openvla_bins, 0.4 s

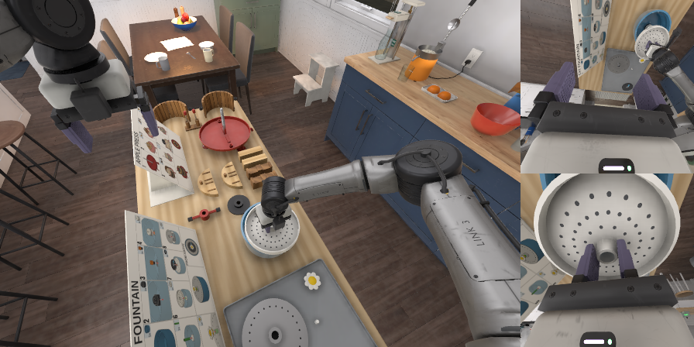R 39 165 717, 0 64 77, 92 -29 24, 31. L -236 -69 370, 0 64 77, 92 -30 24, 94. Base. Camera 1700, 0 -64 -77

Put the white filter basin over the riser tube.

122 110 151 128 128 128 52 128 128 128 128 128 128 255 128 128 128
